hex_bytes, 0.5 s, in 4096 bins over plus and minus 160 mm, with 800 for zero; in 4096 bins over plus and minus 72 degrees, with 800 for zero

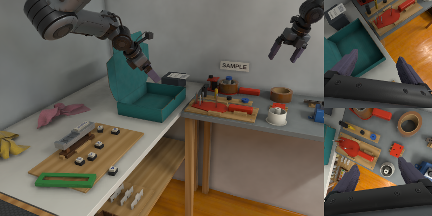R 497 323 1138, -25 91 32, 97 21 15, 94. L -55 350 1079, 47 77 43, 39 26 -88, 94. Base. Camera 593, -2 43 90, 100 4 0

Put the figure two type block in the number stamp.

80080080080080080000035E80C7C174C6098A6416800800800
